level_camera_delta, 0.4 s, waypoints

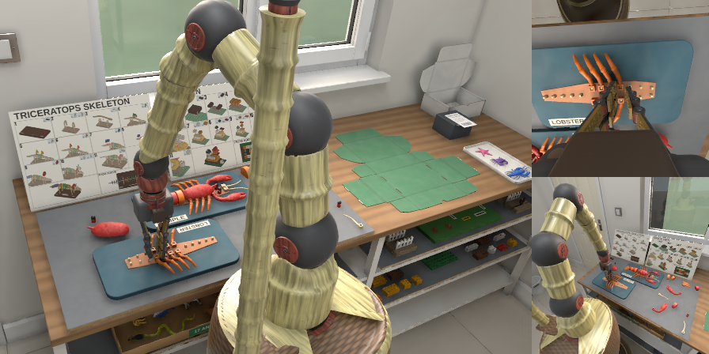R -211 940 1010, 0 100 0, -88 0 -47, 18. Base. Camera 1000, 5 56 83, 100 -9 0

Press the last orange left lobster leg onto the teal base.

R500495500500500500501 B500500500
